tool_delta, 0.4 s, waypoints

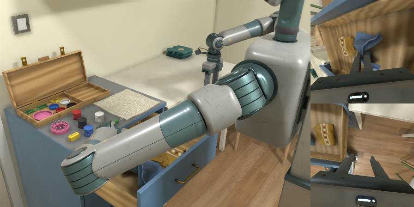R 288 667 1426, 0 100 -1, 63 1 78, 66. L -70 812 1049, 37 81 45, -43 58 -69, 10. Base. Camera 1548, 0 46 89, 100 -1 0

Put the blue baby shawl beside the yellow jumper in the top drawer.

R500500500 L496544485505501507492 B500500500
